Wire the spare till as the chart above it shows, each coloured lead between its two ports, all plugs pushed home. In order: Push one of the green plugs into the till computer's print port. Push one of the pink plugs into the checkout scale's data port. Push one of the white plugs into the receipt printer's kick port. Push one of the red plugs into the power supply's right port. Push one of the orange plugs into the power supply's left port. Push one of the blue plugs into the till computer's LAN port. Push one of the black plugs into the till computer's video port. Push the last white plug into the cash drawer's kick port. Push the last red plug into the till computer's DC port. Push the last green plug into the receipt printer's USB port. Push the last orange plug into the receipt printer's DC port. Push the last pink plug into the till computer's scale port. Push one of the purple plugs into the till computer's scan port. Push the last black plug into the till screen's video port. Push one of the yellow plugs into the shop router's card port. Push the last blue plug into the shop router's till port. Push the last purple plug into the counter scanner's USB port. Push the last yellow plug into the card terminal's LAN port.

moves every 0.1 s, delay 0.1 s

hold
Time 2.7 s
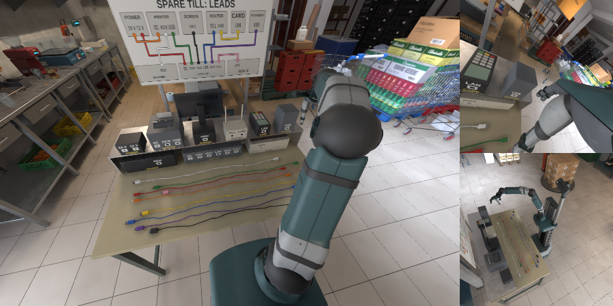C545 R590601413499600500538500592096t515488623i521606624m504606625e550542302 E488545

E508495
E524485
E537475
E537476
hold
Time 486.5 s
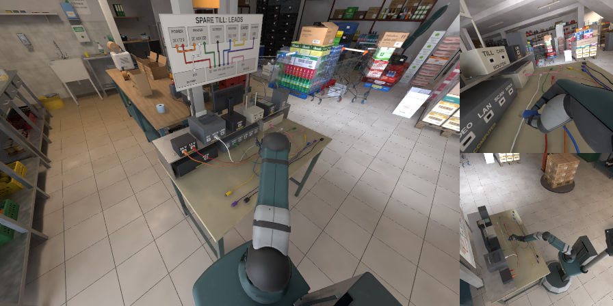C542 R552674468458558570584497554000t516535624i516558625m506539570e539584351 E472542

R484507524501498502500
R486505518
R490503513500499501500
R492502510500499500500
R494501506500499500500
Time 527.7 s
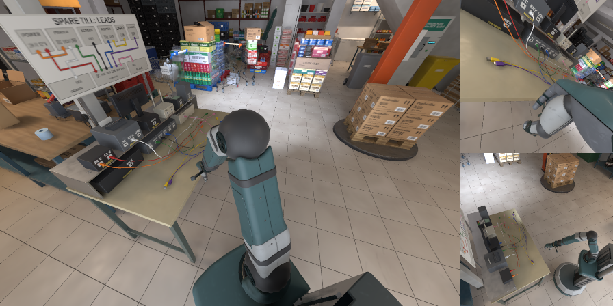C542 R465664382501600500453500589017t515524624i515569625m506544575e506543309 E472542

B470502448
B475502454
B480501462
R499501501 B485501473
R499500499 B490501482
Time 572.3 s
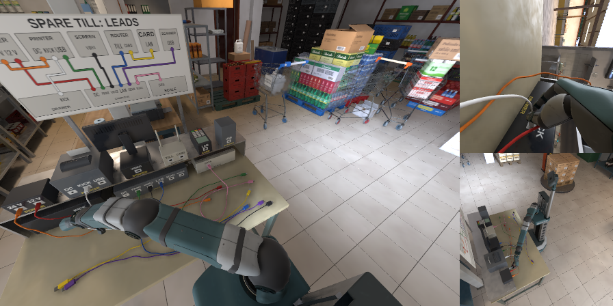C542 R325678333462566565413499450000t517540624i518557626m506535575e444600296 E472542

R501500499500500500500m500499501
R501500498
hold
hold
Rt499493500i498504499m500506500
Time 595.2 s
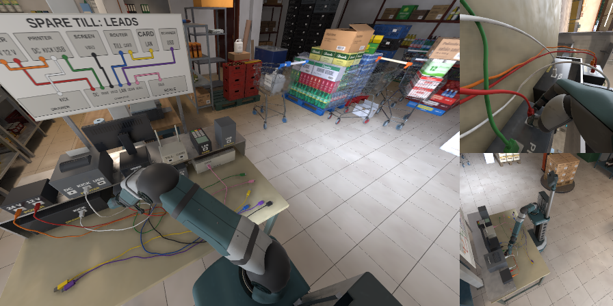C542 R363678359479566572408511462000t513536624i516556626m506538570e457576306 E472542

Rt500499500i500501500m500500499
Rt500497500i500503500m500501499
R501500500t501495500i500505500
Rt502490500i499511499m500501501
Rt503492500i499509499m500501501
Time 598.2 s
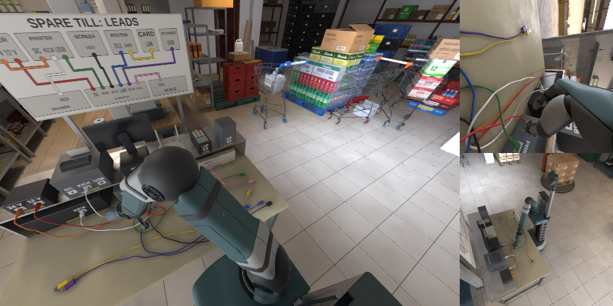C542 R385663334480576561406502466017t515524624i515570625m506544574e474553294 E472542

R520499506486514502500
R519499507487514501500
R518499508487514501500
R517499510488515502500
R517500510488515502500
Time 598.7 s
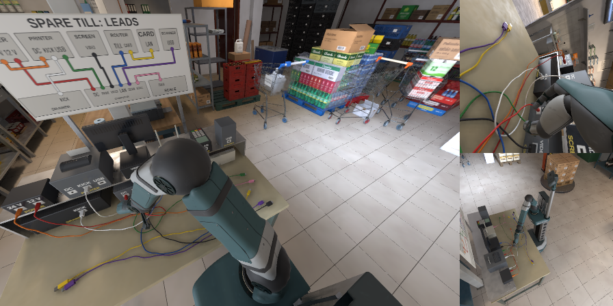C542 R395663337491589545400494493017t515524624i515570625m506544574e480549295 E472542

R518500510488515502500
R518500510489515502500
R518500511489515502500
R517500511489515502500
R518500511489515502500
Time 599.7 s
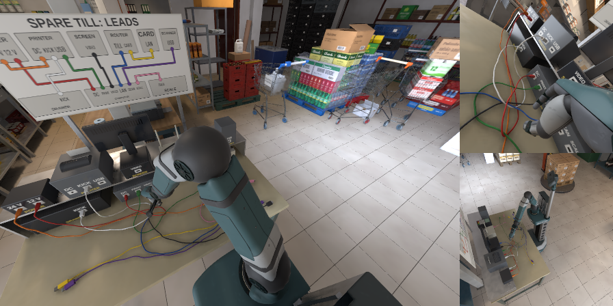C542 R414664345496600508414493551017t515524624i515570625m506544574e488545298 E472542

R518500511491516503500
R518500510491516503500
R517501509492515503500
R511501506495509501500
R505500503498503500500
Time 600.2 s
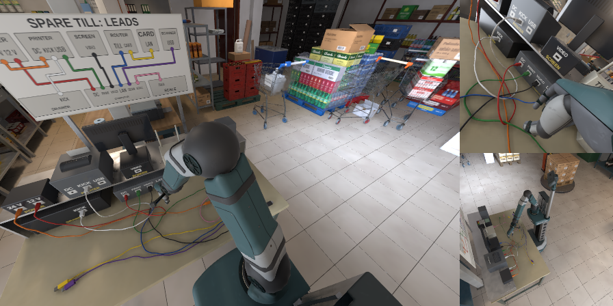C542 R423664349491599493432499573017t515524624i515570625m506544574e492544299 E472542

hold
hold
hold
R500500501 B495500498
B485500494
B473500488
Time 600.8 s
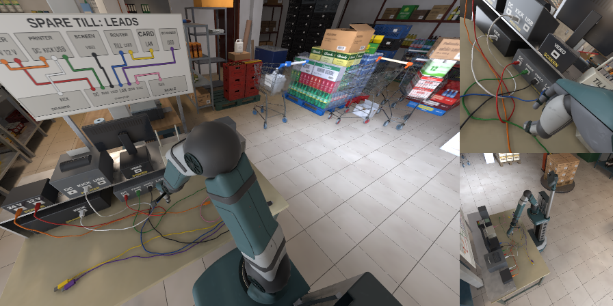C542 R423664349491599492433500574017t515524624i515570625m506544574e493544299 E472542

B463501482
B454501477
B447501475
B440502474
B435502471
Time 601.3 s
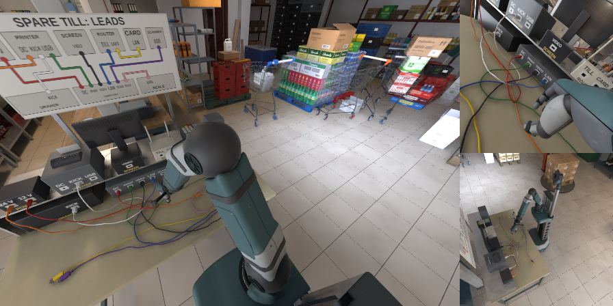C542 R423664349491599492433500574017t515524624i515570625m506544574e493544299 E472542

B432502472
B432502472
B433502471
R501500501 B435502473
B439502475
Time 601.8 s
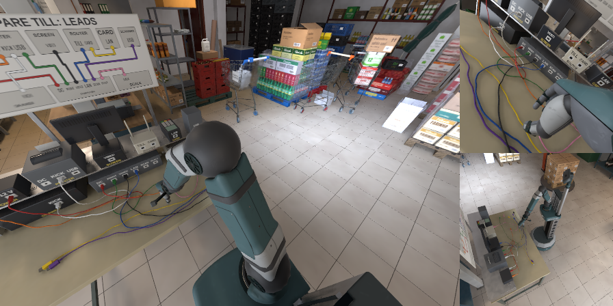C542 R423664350491599493433500574017t515524624i515570625m506544574e493544300 E472542

B446502478
B454501482
R498501501 B463501486
B473501489
B484501494
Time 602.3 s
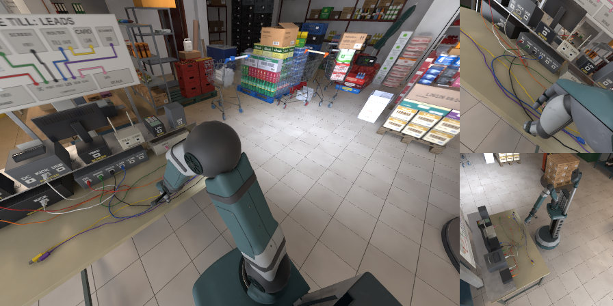C542 R423664350491599493433499574017t515524624i515570625m506544574e493544300 E472542

B495500497
B509500489
B523500473
R500501503 B536499456
B547498441
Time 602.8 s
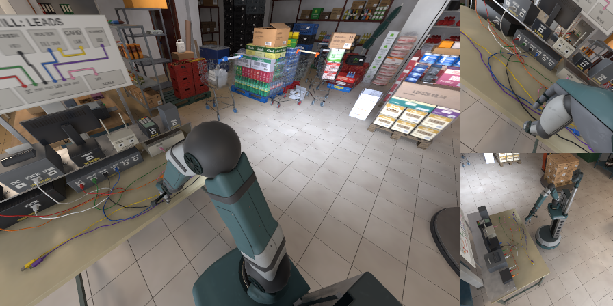C542 R423664350491599493433499574017t515524624i515570625m506544574e493544301 E472542

B554497433
R500500501 B558497430
R501500501 B557497431
B552497436
B544498446
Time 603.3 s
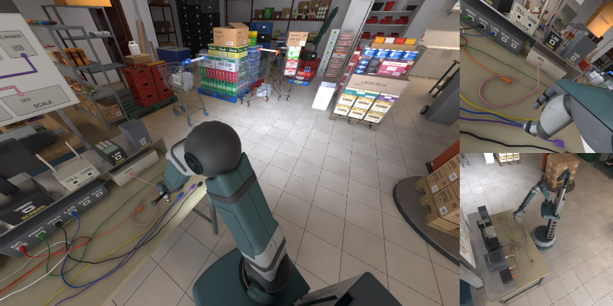C542 R424664350491599493433500574017t515524624i515570625m506544574e493544300 E472542

B533499461
B519499477
R500499498 B509500494
B512500514
B525500533
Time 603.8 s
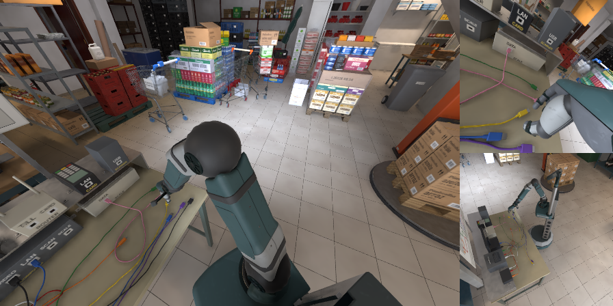C542 R423664350491599492433500574017t515524624i515570625m506544574e493544299 E472542

R498502502 B540501548
R498502502 B551502560
R499500499 B558503567
B560504570
B558503567
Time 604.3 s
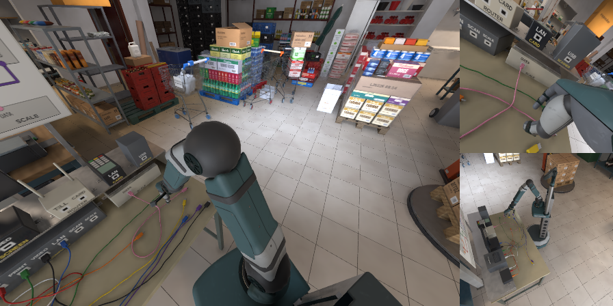C542 R423664349491599493433499574018t515524624i515570625m506544574e493544300 E472542

B552503559
B543502548
B530501534
R501499500 B515500516
hold
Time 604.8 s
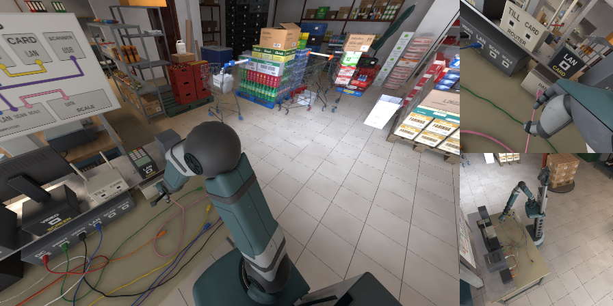C542 R423664349491599492433500574018t515524624i515570625m506544574e493544299 E472542

R502499499
hold
hold
hold
hold
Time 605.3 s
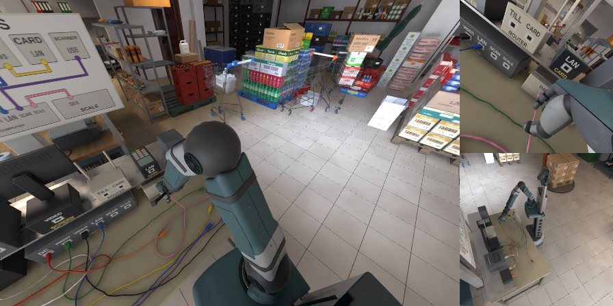C542 R423664350491599493433500574018t515524624i515570625m506544574e493544300 E472542

E504500
E521500
E550500
E585500
E616500
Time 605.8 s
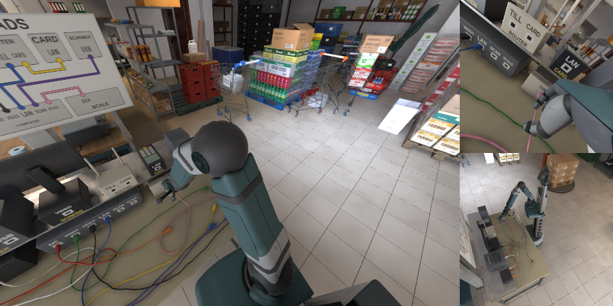C542 R432664355491599493438500579018t515524624i515570625m506544574e498544300 E476542

E636500
E644500
E637500
E617500
E586500
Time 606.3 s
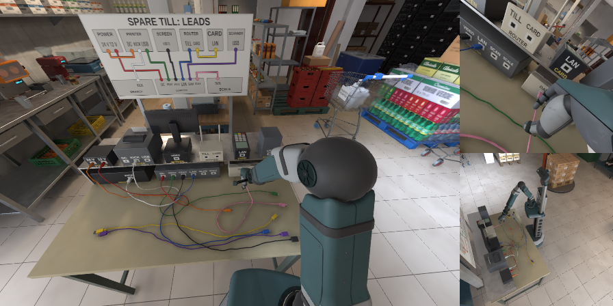C542 R527664369489599501502500600018t515524624i515570625m506544574e544544285 E515542

hold
hold
hold
hold
hold
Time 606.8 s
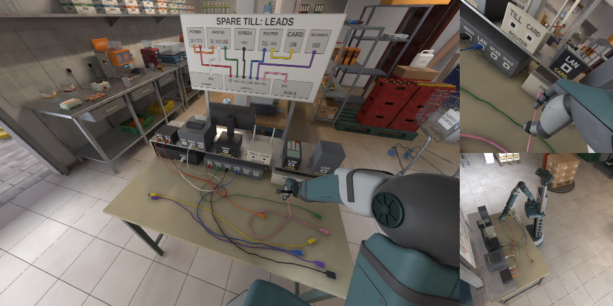C542 R568664355489599504531500595018t515524624i515570625m506544574e559544269 E532542

hold
hold
R499512502499500500500t500505500i500495500
R498524505498499500500
R497533507497499500500
R497535507496499501500t500504500i500495500
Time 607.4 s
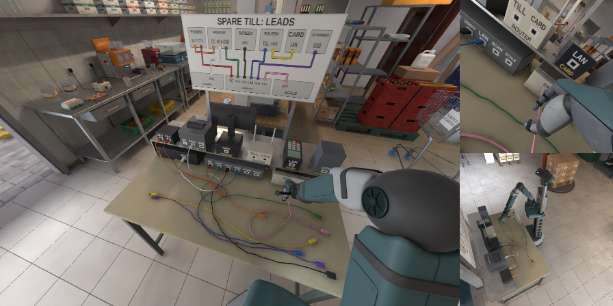C542 R567671356489599502530502595012t515528624i516566625m506544574e560546273 E532542

R498531505t500503500i500495500
R499526502499500500500t500503500i500496500
R500520501t500503499i500496499
R500515500t501511497i502489496m500500497
R500511500500500500500t500502499i500497499m500499500
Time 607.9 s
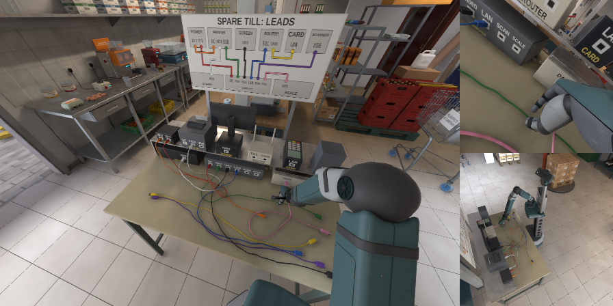C542 R567685358488599498530505595004t515533624i516560625m506544574e561555285 E532542

R500508500t500506498i501493498m500500498
Rt501509497i502491497m500500497
Rt501511497i502489496m500500497
Rt499494503i498509503m500500502
Rm500500502
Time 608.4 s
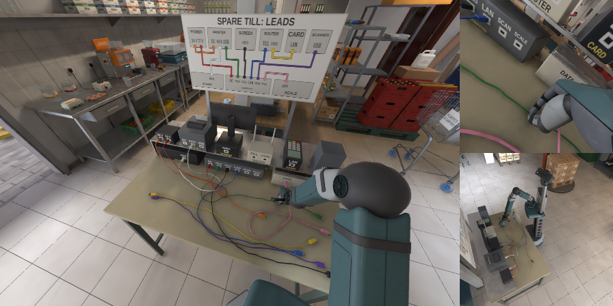C542 R567688358488599498530505595000t516540622i518551623m506543570e561557288 E532542

Rt499498502i499503502m500500504
Rt500503501i500498501m500500502
R500501500t500506500
Rt500505500i500496500
Rt500504500i500496500
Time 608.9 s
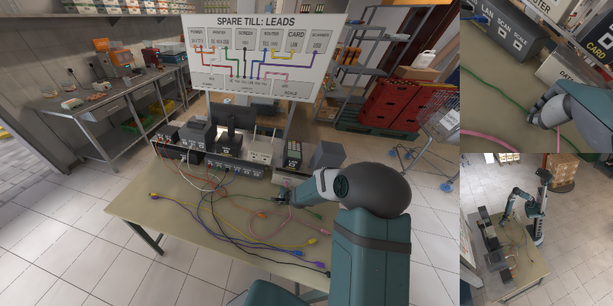C542 R567687358488599498530505595000t515539625i516555626m506543574e561557288 E532542

Rt501504499i501495499m500500499
Rt501510497i502490497m500500497
Rt502515495i503485494
Rt501514495m500500497
Rm500500497
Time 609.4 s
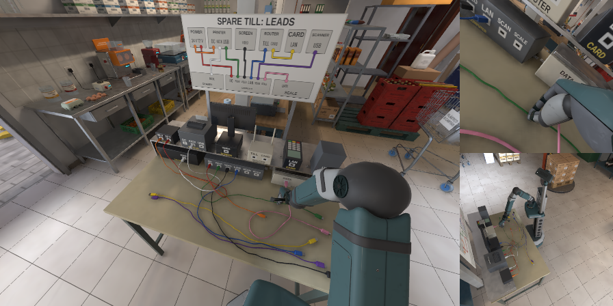C542 R567688358488599498530505595000t515543624i518552626m506543572e561557288 E532542

Rm500500497
Rm500500497
R498500500m500500497
R496500501500499500500m500500497
R491500503500498500500m500500497
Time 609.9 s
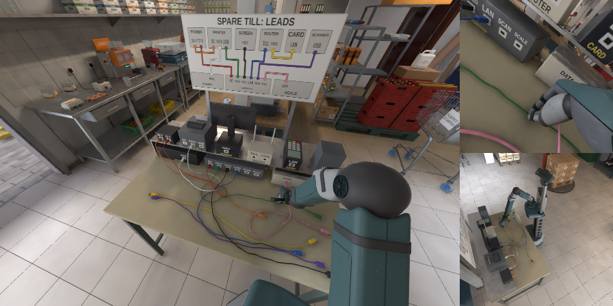C542 R566688358488599498529505595000t515543624i518552626m506544567e561557288 E532542

R486500504500497500500m500500497
R480500506500495500500
R474500508500494500500t501509497i500491497m500501498
R468500510500493500500t501505498i500494498
R464500511500493500500i500494498m500501500
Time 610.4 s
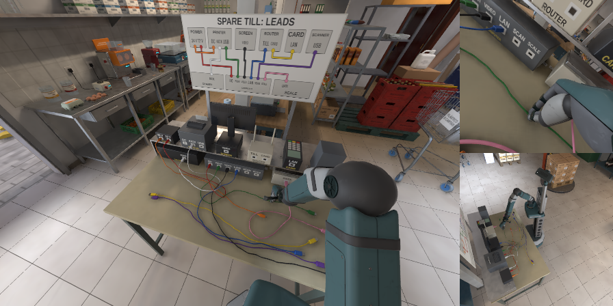C542 R556687361489599497522505597000t514543624i517552626m506544563e557558289 E532542

R462501511500492500500t501506498m500500501
R461500511500492500500i500494498
R460500511500493501500m500500501
R460500512500493501500t502508498i501492497
R461501512500493500500t502506498
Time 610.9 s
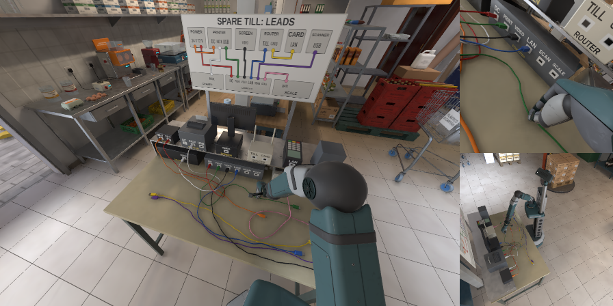C542 R537687367489599495508506600000t514543624i517552626m506544564e549560291 E532542

R461501511501493500500
R462500511501493500500t502507498
R464500510500493500500t502509497i501491497
R470500509500495500500t502507498i501493498m500500499
R477500506500496500500t502506498i501494498
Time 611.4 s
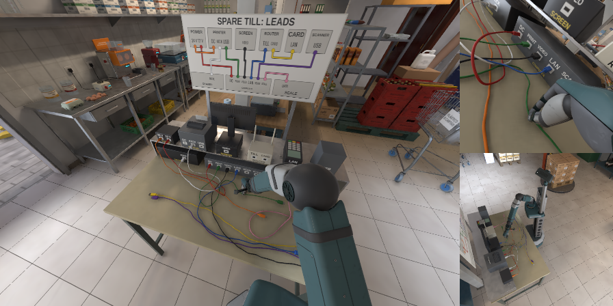C542 R518687373490599494495506600000t514542624i517552626m506545564e540564294 E532542

R487501503m501500500
R494501501m500500501
Rt502508498i501493498
Rt502509497i501491497
Rt503510497i502490497m500500499
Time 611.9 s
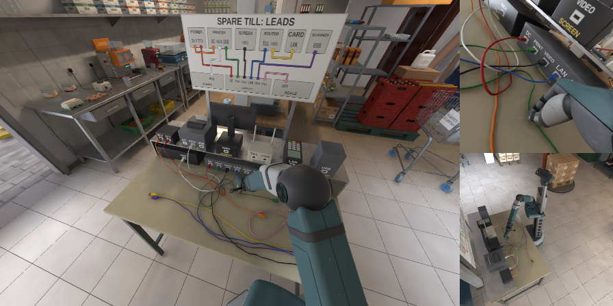C542 R513687374490599494492506600000t513542624i517552626m506545565e537566295 E532542

Rt503512496i502489496
Rt503513495i502487495
Rt503515495i502486495m500500499
Rt503517495i503485494
Rt503517495i502486494
Rt503509497i501494497m500500502
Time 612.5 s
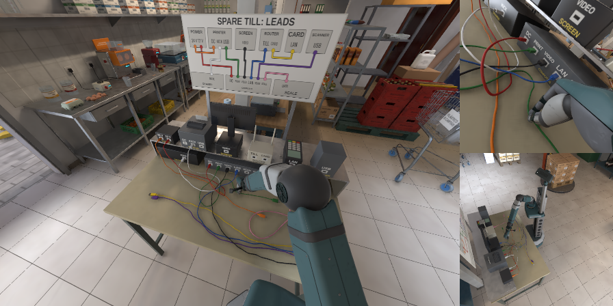C542 R513687374490599494492506600000t513542625i517550625m506545563e537566295 E532542

Rt502493500i499508501m500499507
Rt503487499i498518501m500499507
Rt502480500i498519500
Rt501480499i499518499m500500502
Rt500490500i500514499m500500502
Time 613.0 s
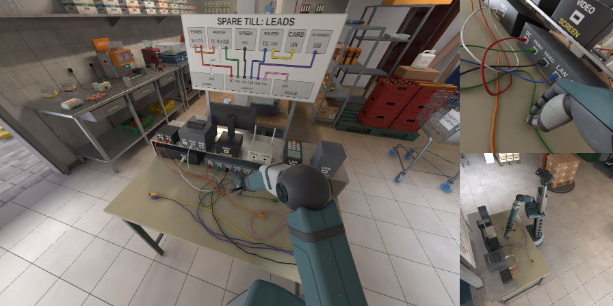C542 R513687374490599494492506600005t515532624i516562626m506544570e537566295 E532542

Rt500498500i500510499m500500502
R501499500m500500502
R500495500m500500503
R500489500i500498501
R501483500i500494501
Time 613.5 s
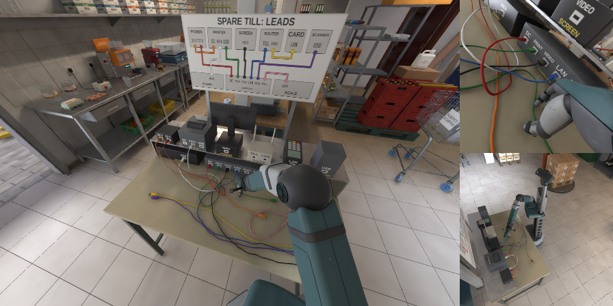C542 R513687374490599494492506600022t515523624i515577624m506544573e537565294 E532542

R504480499i500493501
R514479496501502500500
R526481491501505500500
R538483487501507501500
R546487486501509500500
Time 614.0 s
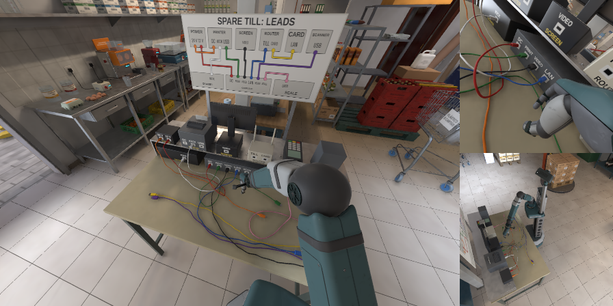C542 R519677372490599495496504600018t516524624i515570625m506543574e541558288 E532542

R549489485501509500500
R550489485501509500500
R550489484501509499500
R551489484501509499500
R551489485500509499500
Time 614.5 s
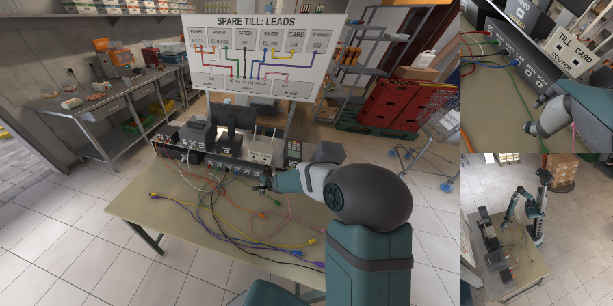C542 R544670364489599500512502599018t516524624i515570625m506543574e551550280 E532542

R550489485500509499500
R545490486501508499500
R539492488501507499500
R532494491500506499500
R524495493500504499500
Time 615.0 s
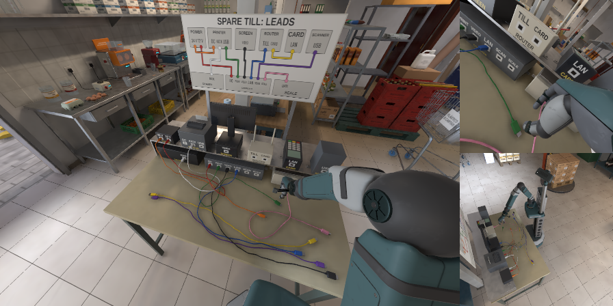C542 R567665357491600503528500596018t515524624i515570625m506543574e559545272 E532542

R514497496500502499500
R506499498
hold
hold
hold
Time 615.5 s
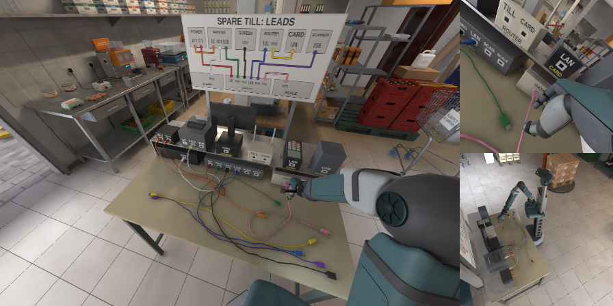C542 R573664355492600503532499595018t516524624i515570625m506543574e561544269 E532542

R499506500502505504500
R497513499505510508500
R496516499506512509500
R496516499506512510500
R496516499506512510500
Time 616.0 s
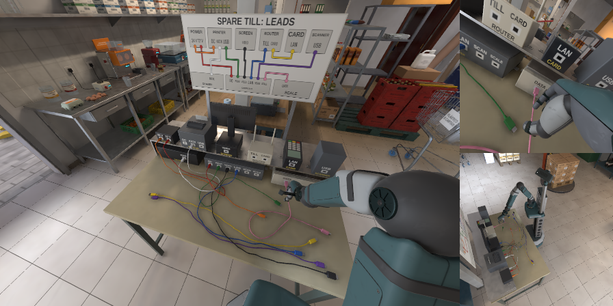C542 R572669355482598512545497589018t516524624i515570625m506543574e561546272 E532542

R496516499506512510500
R496517499506512510500
R495519499506511510500
R495521500506510509500
R495523501505508508500
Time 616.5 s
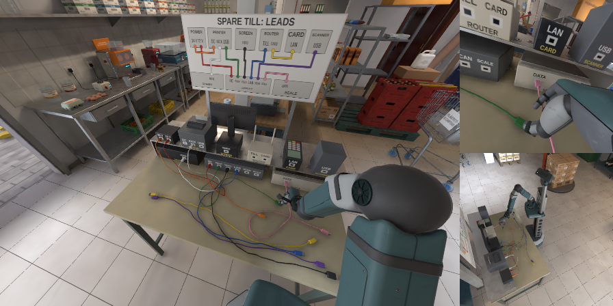C542 R569678355469591527563498577018t515524624i515570625m506543574e562551280 E532542

R496520502503505505500
R497516502
R498513502500500501500
R498510501
R499505501
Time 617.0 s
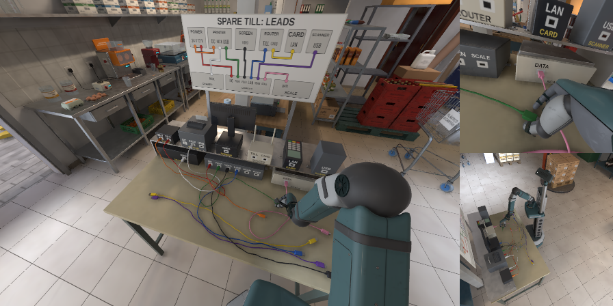C542 R567687357465588532568500574018t516524624i515570625m506543574e563558289 E532542

hold
Rt499500500
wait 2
Rt499504500i500495500
hold
Ri500495500
Rt499505500i500495500
